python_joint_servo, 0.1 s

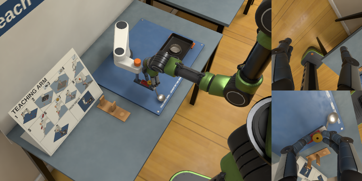R joints 15 -5 90 -21 -49 -147, 468 -352 898, 0 0 -100, -77 63 0, 29, tips 0 -24 145, 12 22 146, -12 23 146. L joints 32 15 75 46 -86 85, 551 403 958, 14 -3 -99, 51 -85 10, 126, tips 0 75 145, 12 -74 147, -12 -74 147. Torso joints 827. Base. Camera 248 507 2092, 18 -54 -82, -94 -33 1
right.servo_j([0.256, -0.090, 1.565, -0.364, -0.852, -2.558])
right.gripper.move(0.029)
right.move_thumb(0.000, -0.024, 0.145)
right.move_index(0.012, 0.022, 0.146)
right.move_middle(-0.012, 0.023, 0.146)
left.servo_j([0.558, 0.255, 1.301, 0.805, -1.495, 1.479])
left.gripper.move(0.126)
left.move_thumb(0.000, 0.075, 0.145)
left.move_index(0.012, -0.074, 0.147)
left.move_middle(-0.012, -0.074, 0.147)
torso.move(0.827)
base.move(0.000, 0.000, 0.000)

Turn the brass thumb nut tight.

right.servo_j([0.252, -0.087, 1.563, -0.381, -0.871, -2.515])
right.gripper.move(0.023)
right.move_thumb(0.000, -0.020, 0.145)
right.move_index(0.012, 0.018, 0.146)
right.move_middle(-0.012, 0.019, 0.146)
left.servo_j([0.558, 0.255, 1.303, 0.805, -1.496, 1.479])
